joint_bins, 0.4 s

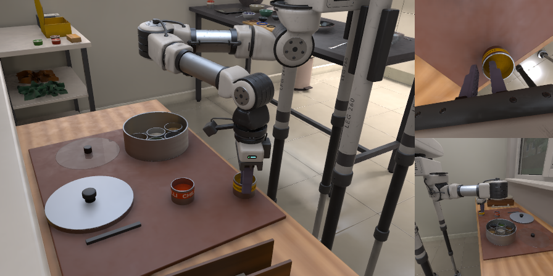R joints 25 92 -94 135 -91 85 -47, 494 229 51, 0 0 -100, -40 -92 0, 20. Torso joints 632. Base. Camera 857 804 534, -37 -80 -48, -91 41 1

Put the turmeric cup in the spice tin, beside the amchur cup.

128 128 128 128 128 128 128 1 128 128 128 128
